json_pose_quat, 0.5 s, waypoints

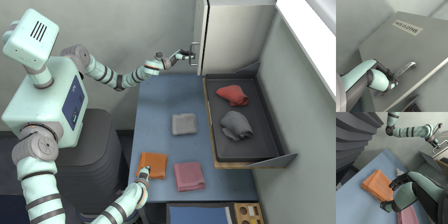R 341 -177 102, 4 20 -98, 18 96 21, 40, tips 13 13 104, 17 65 105, 4 66 105. L 565 283 422, 94 -32 14, -32 -95 0, 0, tips 13 -37 103, 18 -43 106, 3 -37 103. Base. Camera 468 -588 1072, -2 63 -77, 100 1 -2
{"right": {"position": [0.341, -0.177, 0.102], "rotation": [0.011, 0.093, 0.990, 0.104], "gripper": 0.040, "thumb": [0.013, 0.013, 0.104], "index": [0.017, 0.065, 0.105], "middle": [0.004, 0.066, 0.105]}, "left": {"position": [0.565, 0.283, 0.422], "rotation": [0.122, 0.648, -0.108, 0.744], "gripper": 0.000, "thumb": [0.013, -0.037, 0.103], "index": [0.018, -0.043, 0.106], "middle": [0.003, -0.037, 0.103]}, "base": [0.000, 0.000, 0.000]}

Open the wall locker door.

{"right": {"position": [0.340, -0.176, 0.101], "rotation": [0.012, 0.092, 0.990, 0.103], "index": [0.018, 0.065, 0.105]}, "left": {"position": [0.549, 0.285, 0.422], "rotation": [0.140, 0.644, -0.123, 0.742], "thumb": [0.016, -0.059, 0.091], "index": [0.016, -0.024, 0.096], "middle": [0.004, -0.033, 0.100]}, "base": [0.001, 0.000, 0.000]}
